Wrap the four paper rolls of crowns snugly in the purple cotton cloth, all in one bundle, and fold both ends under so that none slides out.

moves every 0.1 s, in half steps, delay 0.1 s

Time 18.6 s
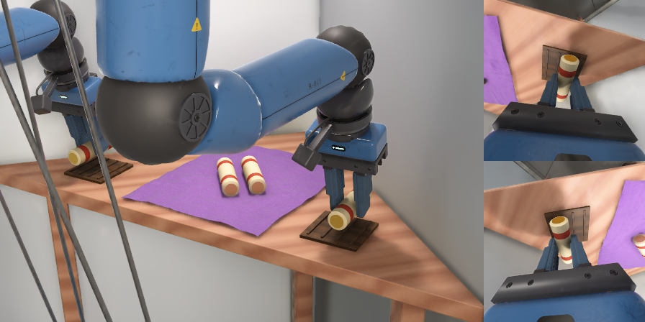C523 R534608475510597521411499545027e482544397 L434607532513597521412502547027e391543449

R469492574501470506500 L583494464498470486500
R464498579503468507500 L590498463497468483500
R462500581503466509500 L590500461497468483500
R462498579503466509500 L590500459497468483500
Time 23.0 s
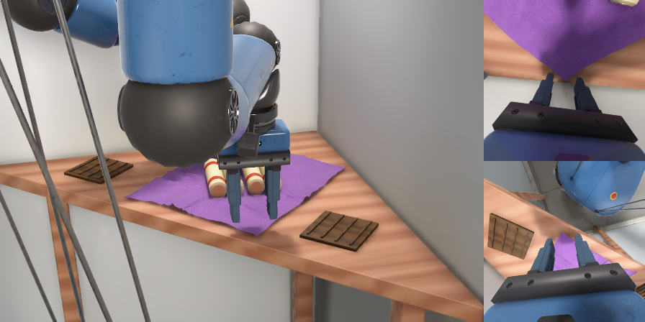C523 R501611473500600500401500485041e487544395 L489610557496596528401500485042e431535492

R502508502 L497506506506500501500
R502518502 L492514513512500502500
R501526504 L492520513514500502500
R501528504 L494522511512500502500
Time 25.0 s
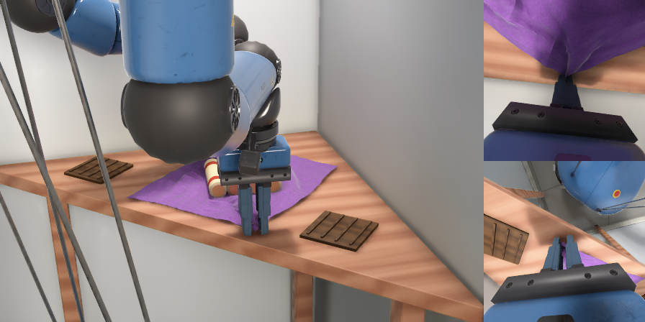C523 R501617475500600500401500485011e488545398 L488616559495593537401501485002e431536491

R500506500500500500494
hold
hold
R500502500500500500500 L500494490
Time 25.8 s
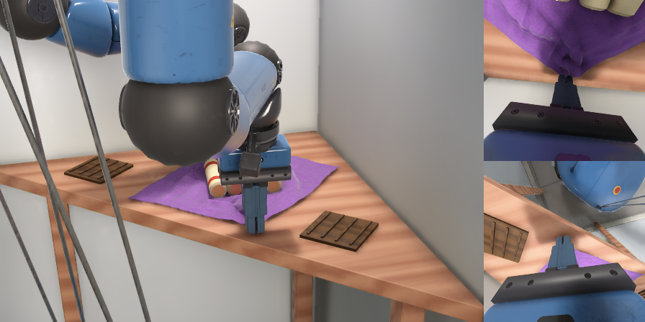C523 R501616476499600507401500485002e487544394 L489608552495594533401500485002e428538487

R499482506516500503500 L515434436486500498500
R497484506516500503500 L514444431486500500500
R499484508516500503500 L517456426484500499500
R499484506516500503500 L520474420484500499500
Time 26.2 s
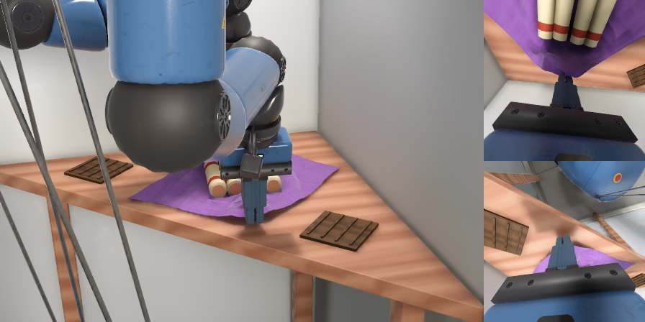C523 R501613477497598517401500485002e486544390 L492597539497597524401500485002e426539483

R499482506516500503500 L521490416484500499500
R499482506516500503500 L519510416484500497500
R499484506516500501500 L517524424484500497500
R499490504512500500500 L514536440484500497500
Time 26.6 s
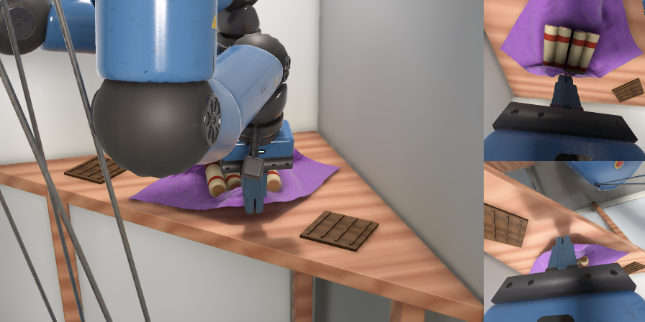C523 R501609479495595530401500485002e483542384 L496597519498599512401500485002e425540478

R500494502508500501500 L512540455486500498500
R500496502 L509542469488500498500
L507540481490500498518
L504532487492500499500
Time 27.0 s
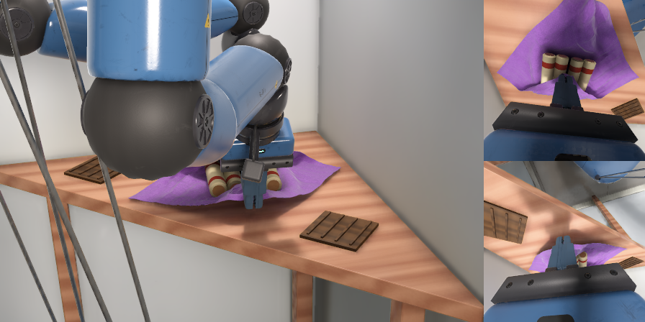C523 R501608479495594534401500485002e483542383 L498605512499600504401500485002e426540478

R500500498 L504520490494500499500
L503508494
hold
L500500500
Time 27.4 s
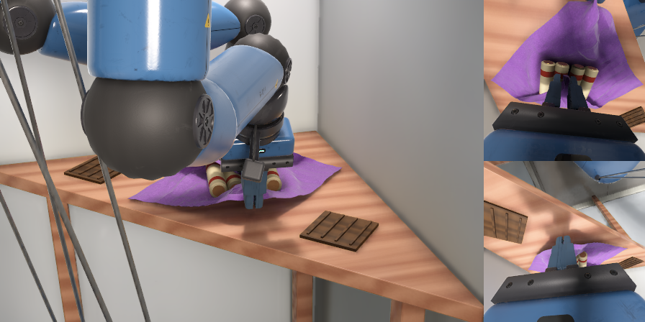C523 R501608479495594534401500485002e483542383 L499609511500600500401500485020e427540478

hold
hold
hold
L498490500500500498500
L494480499501500496503
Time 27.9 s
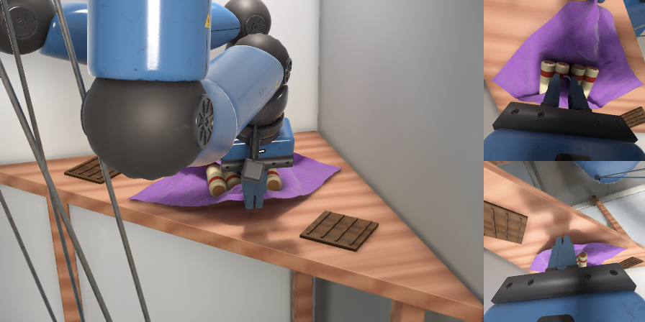C523 R501608479495594534401500485002e483542383 L499609511500600500401500485020e427540478

L480472497501500492500
R500498502 L462470496502500490516
R498492510498500500500 L438476493501500492500
R497484520494500499500 L418486492501500494517
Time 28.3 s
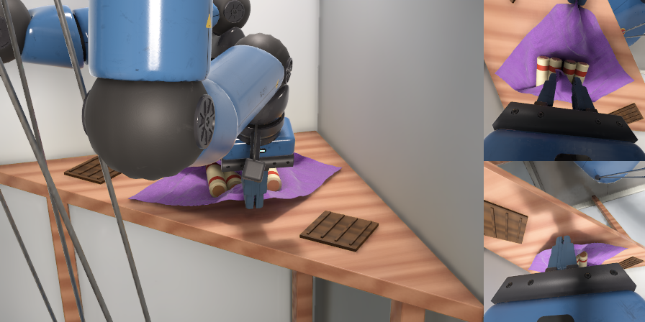C523 R501608479495594534401500485002e483542383 L493603510506600501401506485036e420542475

R497470538490500498500 L406496490499500496500
R496460556486500498500 L406504490
R494458568484500497500 L410516491500500502500
R493464574482500499500 L419526490501500506500
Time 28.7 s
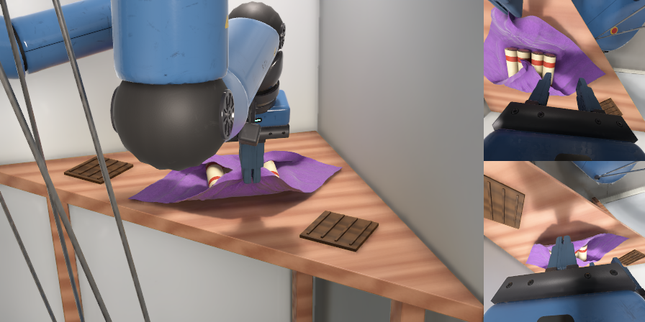C523 R500601489496597526401500485002e486544393 L473602508509600501401509485050e402545467

R495476578484500499500 L427534489498500510500
R492488580486500498500 L435534491498500512500
R493504578486500498500 L450526493500500510500
R494520572486500498500 L468518495
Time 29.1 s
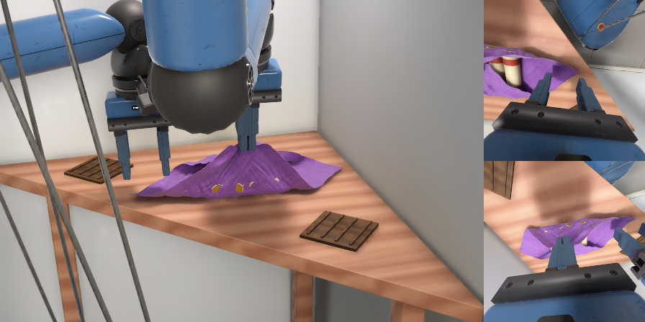C523 R499597506498599514401500485002e490545416 L458609506502600500401502485050e392545461

R494532558486500498500 L486508498500500502500
R497536542488500498500 L496502499
R501536529492500499500 L500500500
R501534520494500499500
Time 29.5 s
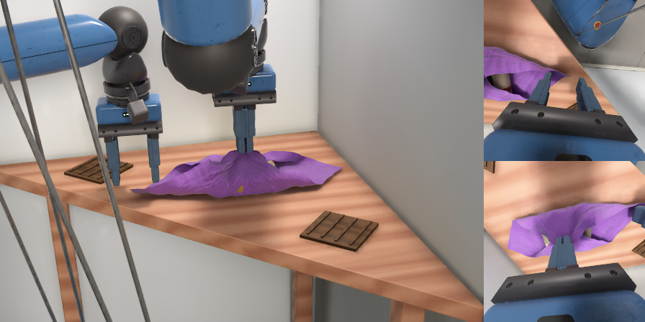C523 R498604517499600503401500485002e492541435 L455611505500600500401500485050e390544459

R500524512496500499500
R499514508498498500500
R499508506
R499502504500500500500
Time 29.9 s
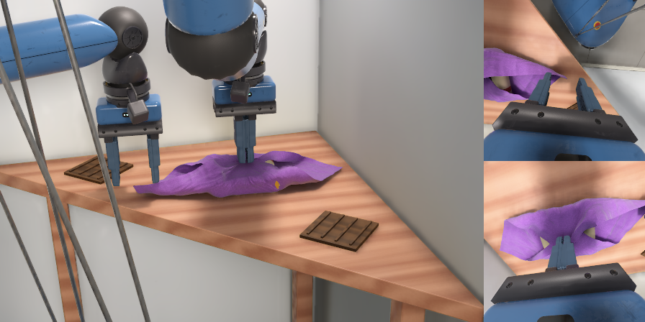C523 R498609520500600500401500485002e492539441 L455611505500600500401500485050e390544459

hold
hold
hold
hold
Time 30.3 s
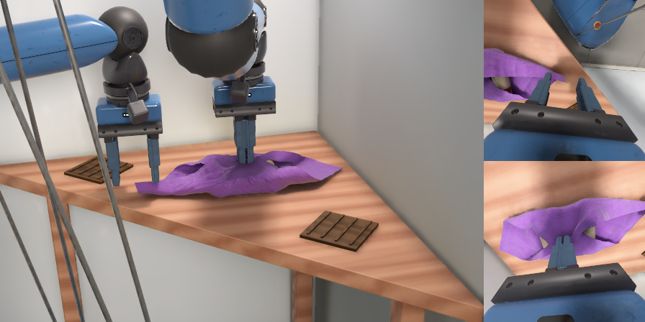C523 R498609520500600499401500485002e492538441 L455611505500600500401500485050e390544459

hold
hold
hold
hold
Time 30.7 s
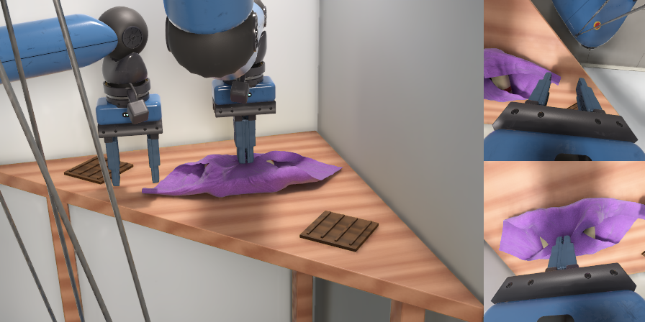C523 R498609520500600499401500485002e492538441 L455611505500600500401500485050e390544459

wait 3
L503508505
L507516509
L510522512
L508526512
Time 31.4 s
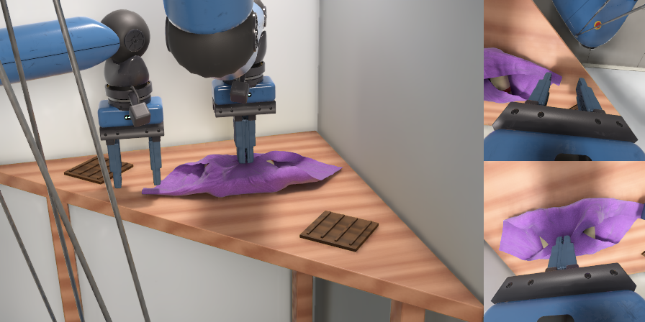C523 R498609520500600499401500485002e492538441 L456613507500600500401500485050e392545461

L505522507
R500500500 L504516503500500500484
L506510501
L510506500500500500467
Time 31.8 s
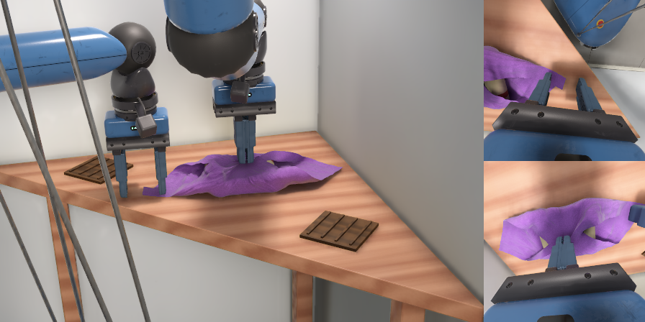C523 R498609520500600499401500485002e492538441 L457617508500600500401500485049e393545462

L512506500
L512506502500500502460
L512506502
R500500502 L508506501
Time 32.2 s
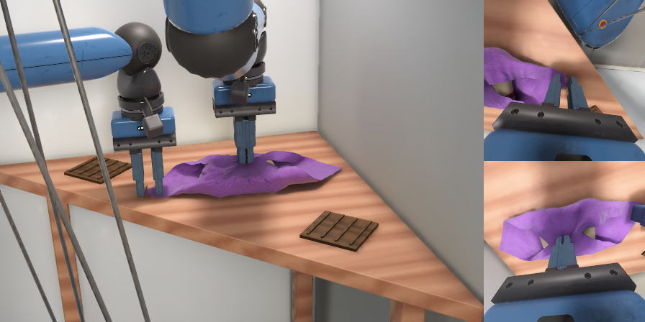C523 R498609520500600500401500485002e492538441 L460617508501600501401501485012e395545463

L504506501
hold
hold
hold
